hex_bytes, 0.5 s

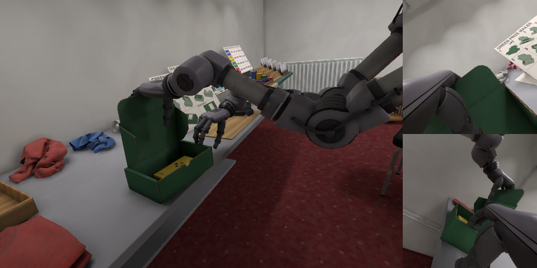R -11 311 722, -39 85 -36, -61 -53 -59, 71, tips 15 4 124, 24 89 125, 5 90 125, -11 40 66, -27 38 60. L -163 167 675, -41 84 36, 64 55 -55, 96, tips 15 12 123, 26 -102 125, 5 -107 125, -16 -107 121, -40 -103 103. Base. Camera 1150, -4 36 93, 99 11 0

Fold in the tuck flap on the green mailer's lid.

8008008008008008006B88008008008008008008007F47FF8008008008008008008059C27BC8DE7F77FD0008008008007FF7EA7F3800800800800800800800800800800800800
